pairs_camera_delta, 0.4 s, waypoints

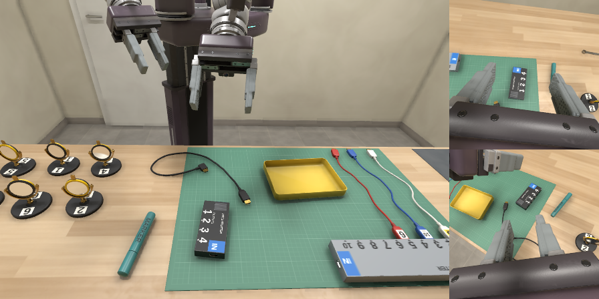R -150 -180 504, 43 90 -5, -77 34 -54, 36. L -6 -82 420, -9 97 -24, -99 -8 7, 84. Camera 1305, 3 -81 -58

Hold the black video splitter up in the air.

R: position x=-3 y=+83 z=+60 | L: position x=-3 y=+83 z=+60
